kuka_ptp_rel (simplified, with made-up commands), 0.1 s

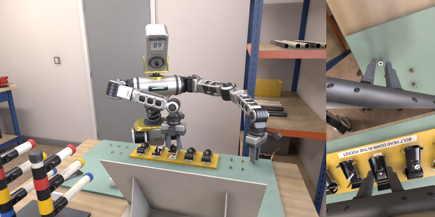R joints 102 8 -108 80 -75 76 96, 463 12 67, 0 0 -100, 46 89 0, 32. L joints 92 29 -112 34 109 -80 34, 605 356 39, 0 0 -100, 52 -85 0, 22. Torso joints 402. Base. Camera 1484 -220 582, -94 17 -29, 18 98 -2

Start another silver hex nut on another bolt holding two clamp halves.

R: PTP_REL {A1 0.04, A2 -0.13, A3 -0.47, A4 -0.05, A5 0.17, A6 -0.44, A7 -0.05}
R: GRIP(22.3)
L: PTP_REL {A1 -0.16, A2 -0.07, A3 0.04, A4 -0.15, A5 -0.01, A6 0.10, A7 -0.06}
